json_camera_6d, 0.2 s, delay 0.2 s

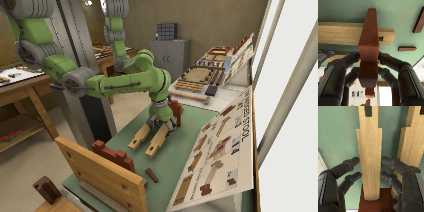R 17 109 637, 10 78 62, -88 -22 42, 44, tips 19 -31 146, 18 29 146, -18 29 146, -18 -30 146. L 34 8 729, 40 87 29, 49 -47 74, 11, tips 19 12 146, 18 -14 146, -18 -14 145, -18 13 145. Base. Camera 485, -4 -85 -52
{"right": {"position": [0.017, 0.109, 0.637], "rotation": [-0.466, 0.584, -0.664, -0.879, -0.224, 0.420], "gripper": 0.044, "thumb": [0.019, -0.031, 0.146], "index": [0.018, 0.029, 0.146], "middle": [-0.018, 0.029, 0.146], "ring": [-0.018, -0.030, 0.146]}, "left": {"position": [0.034, 0.008, 0.729], "rotation": [-0.776, 0.155, 0.611, 0.486, -0.471, 0.736], "gripper": 0.011, "thumb": [0.019, 0.012, 0.146], "index": [0.018, -0.014, 0.146], "middle": [-0.018, -0.014, 0.145], "ring": [-0.018, 0.013, 0.145]}, "base": [0.000, 0.000, 0.000]}

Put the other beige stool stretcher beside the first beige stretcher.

{"right": {"position": [0.008, 0.064, 0.595], "rotation": [-0.467, 0.581, -0.667, -0.872, -0.175, 0.458], "gripper": 0.058, "thumb": [0.019, -0.037, 0.147], "index": [0.018, 0.038, 0.146], "middle": [-0.018, 0.038, 0.146], "ring": [-0.018, -0.037, 0.146]}, "left": {"position": [0.034, 0.009, 0.730], "rotation": [-0.777, 0.154, 0.611, 0.487, -0.469, 0.737], "gripper": 0.000, "thumb": [0.019, -0.017, 0.129], "index": [0.018, 0.030, 0.115], "middle": [-0.018, 0.028, 0.116], "ring": [-0.018, -0.027, 0.119]}, "base": [0.000, 0.000, 0.000]}
